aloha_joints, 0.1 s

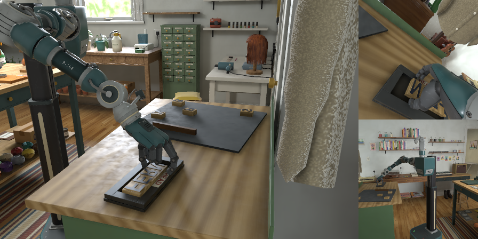R joints 35 97 -69 83 79 -20 30, 415 -643 33, 3 -1 -100, 88 -47 4, 62, tips 15 9 124, 24 85 125, 6 88 125, -10 40 62, -21 39 57. Torso joints 735. Base. Camera 428 -1354 429, 6 93 -35, 100 -7 -1
[0.606, 1.689, -1.206, 1.444, 1.382, -0.347, 0.531, 0.65, 0.015, 0.009, 0.124, 0.024, 0.085, 0.125, 0.006, 0.088, 0.125, -0.010, 0.040, 0.062, -0.021, 0.039, 0.057, 0.735, 0.000, 0.000, 0.000]

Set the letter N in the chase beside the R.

[0.622, 1.720, -1.173, 1.483, 1.387, -0.397, 0.531, 0.66, 0.015, 0.007, 0.124, 0.024, 0.085, 0.125, 0.006, 0.086, 0.126, -0.010, 0.041, 0.064, -0.021, 0.039, 0.059, 0.735, 0.000, 0.000, 0.000]
